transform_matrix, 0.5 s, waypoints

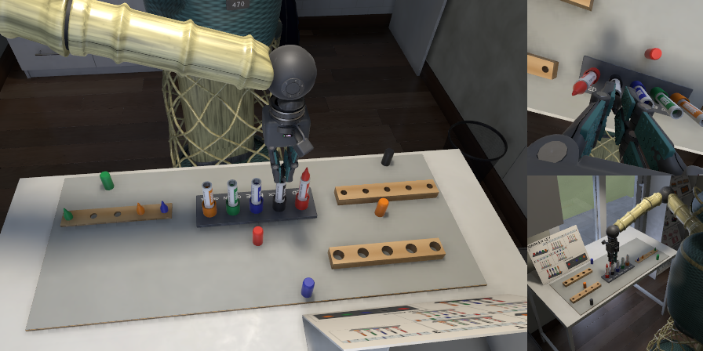R 651 -40 150, 0 0 -100, -20 -98 0, 12. Camera 1170 -268 781, -61 22 -76, 32 95 2
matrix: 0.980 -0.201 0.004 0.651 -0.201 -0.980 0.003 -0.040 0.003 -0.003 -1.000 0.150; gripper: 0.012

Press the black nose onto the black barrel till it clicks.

matrix: 0.979 -0.202 0.004 0.651 -0.202 -0.979 0.004 -0.039 0.003 -0.005 -1.000 0.124; gripper: 0.000
